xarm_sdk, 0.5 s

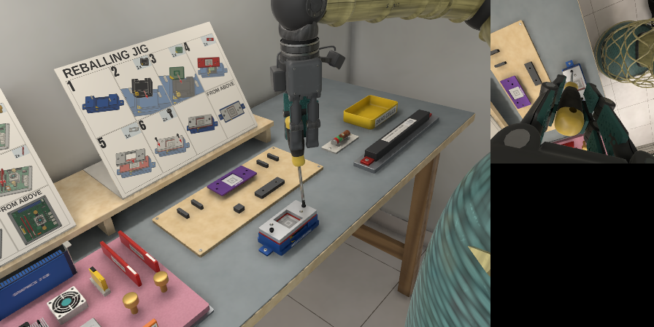R 520 -82 209, 0 1 -100, -87 50 1, 31. Camera 32 380 570, 70 -48 -53, -60 -79 -9
arm.set_servo_cartesian([520.2, -81.6, 208.8, 179.5, 0.3, -119.7])
arm.set_gripper_position(235)

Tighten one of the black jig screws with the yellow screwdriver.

arm.set_servo_cartesian([521.5, -83.1, 206.6, 179.3, -0.1, -173.3])
arm.set_gripper_position(173)
